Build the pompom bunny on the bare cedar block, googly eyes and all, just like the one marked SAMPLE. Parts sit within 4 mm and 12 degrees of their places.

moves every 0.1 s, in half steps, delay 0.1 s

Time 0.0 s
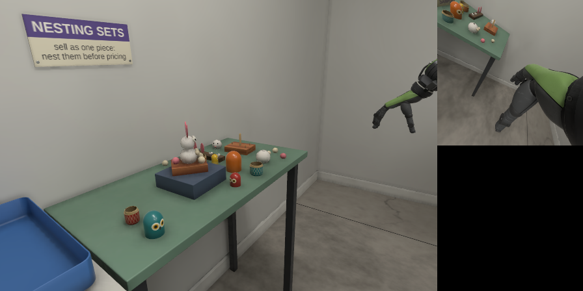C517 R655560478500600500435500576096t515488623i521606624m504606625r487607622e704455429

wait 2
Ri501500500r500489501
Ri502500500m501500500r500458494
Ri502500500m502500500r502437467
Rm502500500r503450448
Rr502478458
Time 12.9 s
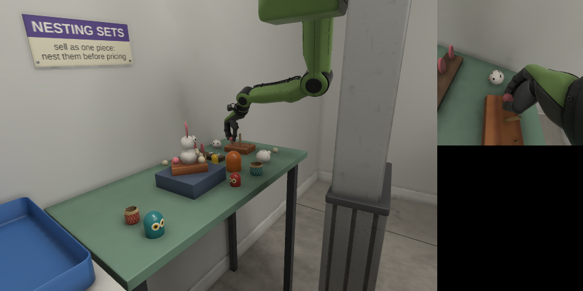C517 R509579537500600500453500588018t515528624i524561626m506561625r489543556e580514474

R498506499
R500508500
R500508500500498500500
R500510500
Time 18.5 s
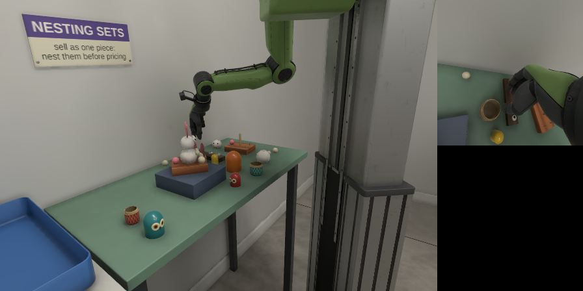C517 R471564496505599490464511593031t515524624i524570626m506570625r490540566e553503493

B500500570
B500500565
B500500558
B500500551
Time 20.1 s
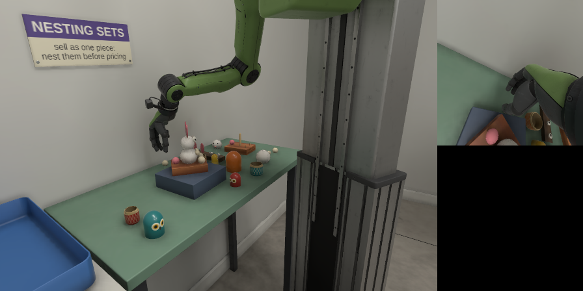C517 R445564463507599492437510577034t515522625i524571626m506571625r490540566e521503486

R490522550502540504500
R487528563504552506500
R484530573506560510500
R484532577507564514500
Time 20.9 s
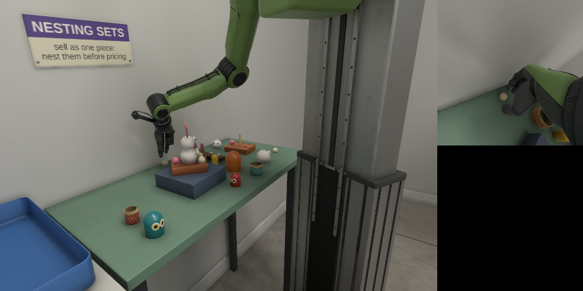C517 R438577490488599501509500600036t515521625i524572626m506573625r490540566e510504483

R499520526504530506500
R499518514502522502500
R500514504500514500500
R500506500500506500500
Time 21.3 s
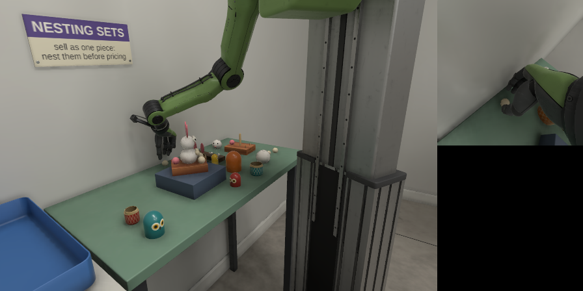C517 R438581495485599505530499595036t515521625i524572626m506573625r490540566e505505480

hold
hold
hold
R504510500500506500500
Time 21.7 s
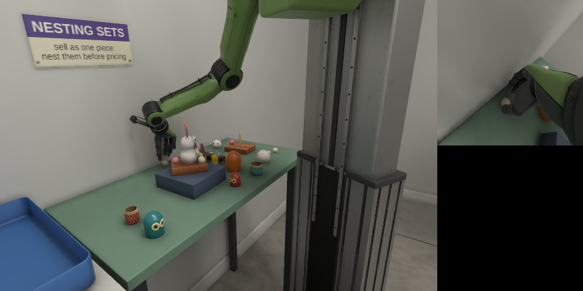C517 R438582495485599506531499595036t515521625i524572626m506573625r490540566e504506479

R506520500500514500500
R504526498498518500500
R502526498498520500500
R502520498500516500500
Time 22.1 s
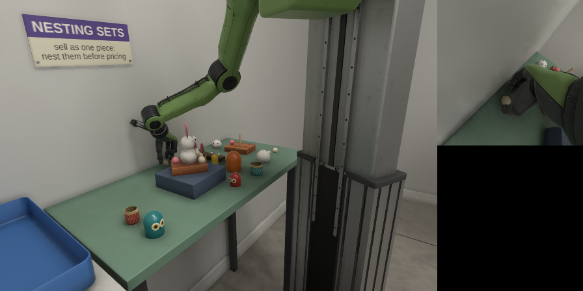C517 R439586495486599506541500591036t515521625i524572626m506573625r490540566e502507476

R500512498500510500500
R500506500
R502502500500502500500
hold
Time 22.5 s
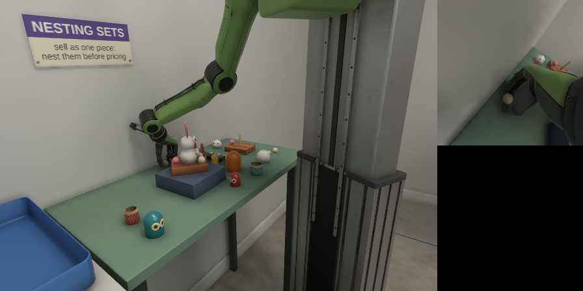C517 R439589495486599507547500588036t515521624i524572626m506573625r490540566e499507473

hold
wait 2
Rt500506500i500494500m500495500
hold
Rt500506500i500494500m500495500
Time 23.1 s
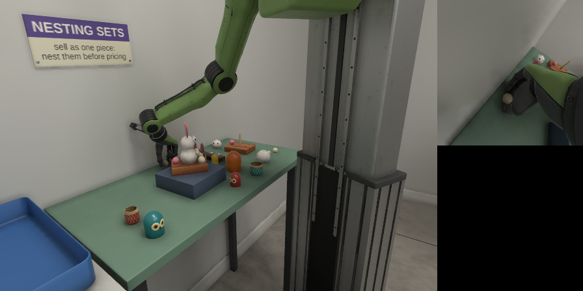C517 R439589495486599507548500588031t515524625i524569626m506570625r490540566e499507473

Rt500505500i500494500m500495500
Rt500504500i500494500m500495500
Rt500504500i500494500m500495500
Rt500499500i500499500m500497500
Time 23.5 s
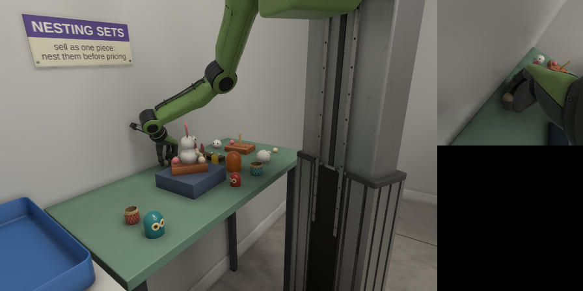C517 R439589495486599507548500588020t515529625i524563626m506564626r490540566e499507473

Rt501506499i499497499m500498499
Rt501511497i499495498m500497498r500501498
Rt501516495i499493497m500495497r500500497
R500496500500496500500t501514496r500500497
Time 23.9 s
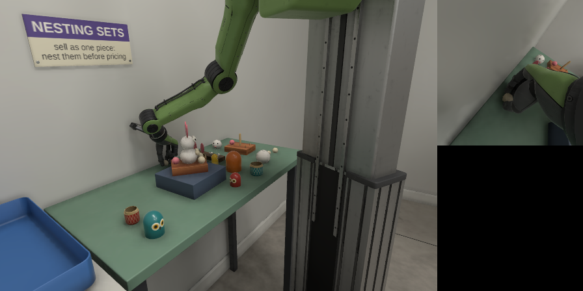C517 R439589495486599507548500588018t515529625i524562626m507563625r490541565e499507473

R500488500500492500500t502514496i499492498m499493498r500500497
R500474502502484500500r500500497
R500458500502472500500r500500497
R506440492504472500500
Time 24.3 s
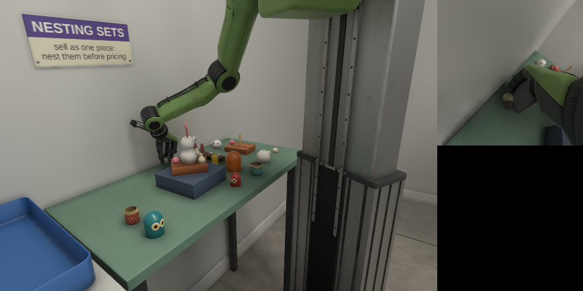C517 R439585495486599507539500592017t515530624i524562626m506563625r490540561e502507475

R515426481506482500500i498492497r500501497
R519426473508494500500
R519436473506502498500
R515452479506504498500r500501498
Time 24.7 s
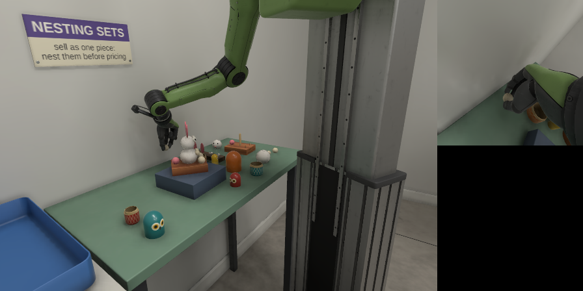C517 R442569491485598509528495596017t515530624i524562625m506563625r490541557e509503484

R511468485
R506482492502502500500
hold
hold
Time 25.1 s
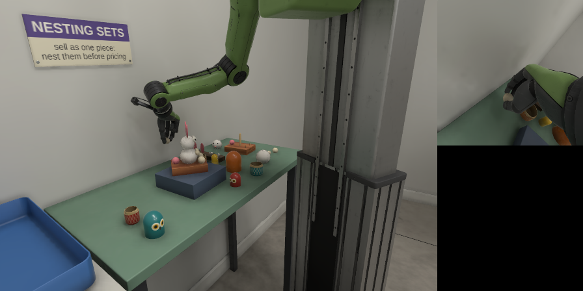C517 R444563489485598512530493595017t515530624i524562625m506563625r490542556e510502486

hold
R500500498
hold
R500500498
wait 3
B494500501
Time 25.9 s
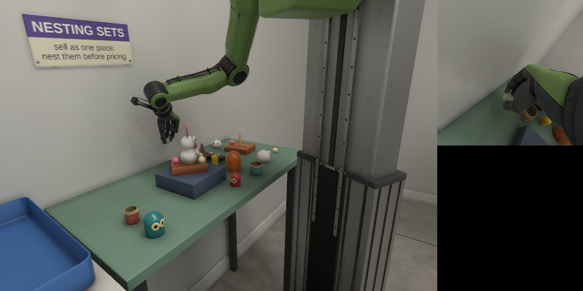C517 R444563488485598512530493595017t515530624i524562625m506563625r490542556e510502485

B483500502
R504498500 B471500504
B461500505
B452500506
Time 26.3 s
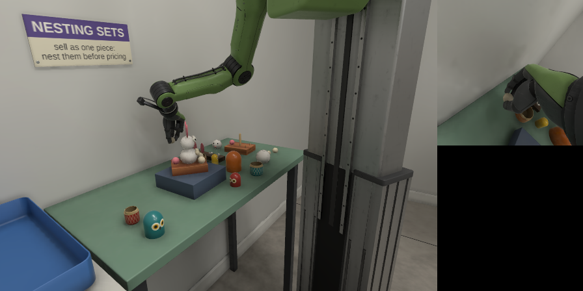C517 R451563491486598512530493595017t515530624i524562625m506563625r490542556e516502488

B444500507
B439499508
B436499509
B435499507
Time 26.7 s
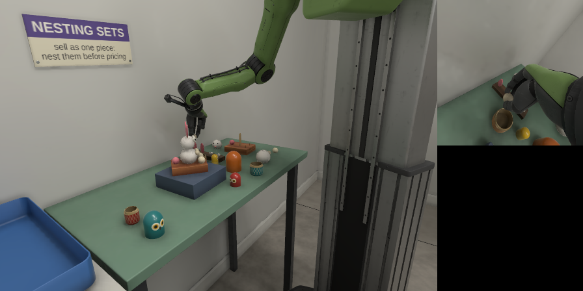C517 R472563499485598511527493596017t515530624i524562625m506563625r490542556e536502497

B437500506
B441500506
B447500507
B455500506
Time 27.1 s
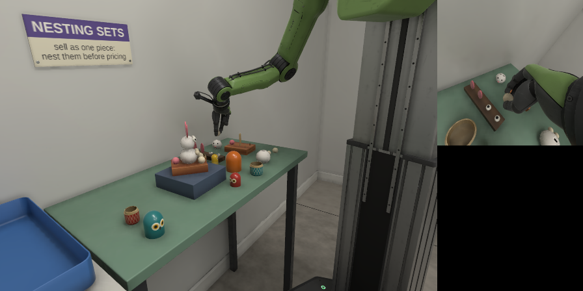C517 R496563509484598511525493596017t515530624i524562625m506563625r490542556e559502508

B465500504
B476500503
B488500502
B497500494
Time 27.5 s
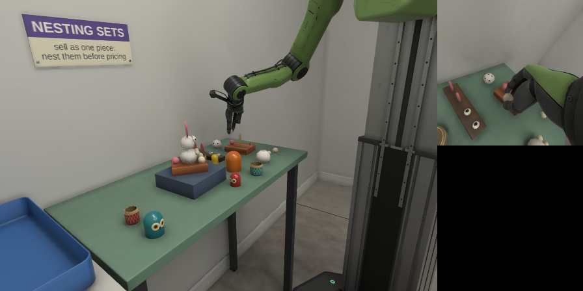C517 R507563513484598511524493597017t515530624i524562625m506563625r490542556e572502514

B501500479
B501500464
R504500502500502500500 B500500459
B500500467
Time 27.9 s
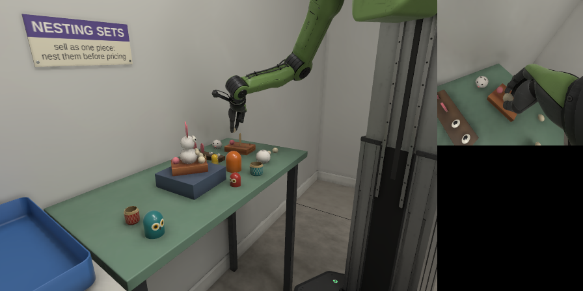C517 R512563521486598512531493595017t515530624i524562625m506563625r490542556e577502517

B500500484
R496500496
hold
hold
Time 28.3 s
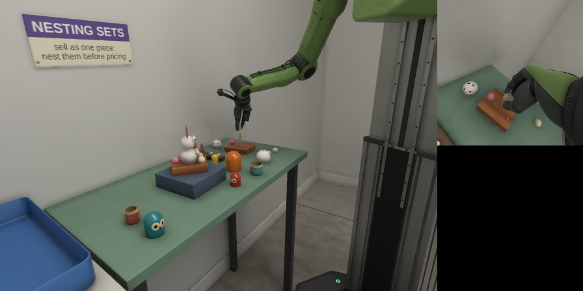C517 R516563526486598513536493593017t515530624i524562625m506563625r490542556e582503520

hold
hold
hold
hold
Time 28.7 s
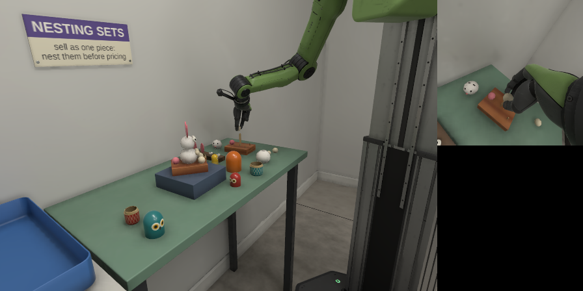C517 R516563526486598513536493593017t515530624i524562625m506563625r490542556e582503519

hold
R504506496
R512512494498502500500
R520522488496502500500
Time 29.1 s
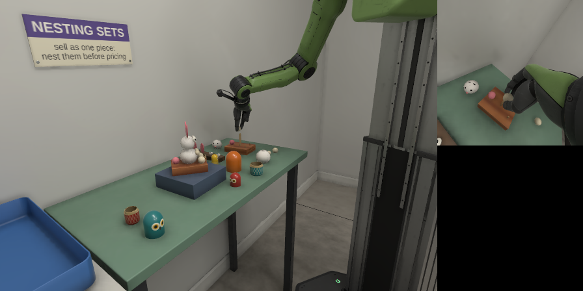C517 R517564526486598512536494593017t515530624i524562625m506563625r490542556e582503519

R524532482494504502500
R526538480492506502500
R526538482494508500500
R516536488496512500500
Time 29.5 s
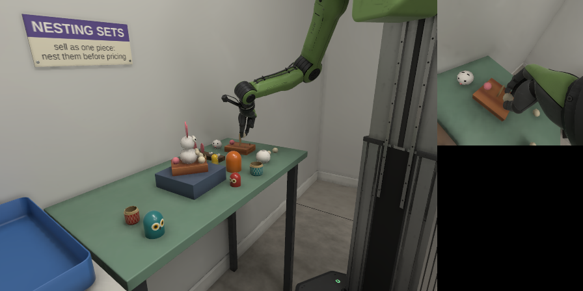C517 R522571522486599508540498592017t515530624i524562625m506563625r490542556e586505517

R506532494498514500500
R500524496498512500500
R500516498500508500500
R500508500500504500500
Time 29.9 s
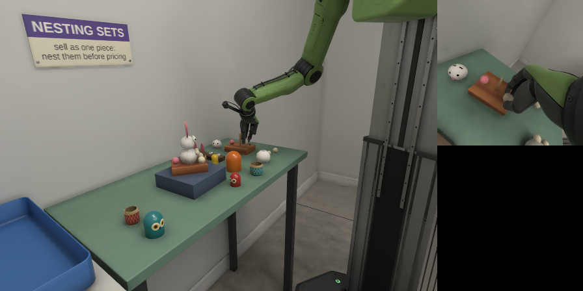C517 R524578521486599508548500588017t515530624i524562625m506563625r490542556e586507513

hold
hold
hold
hold
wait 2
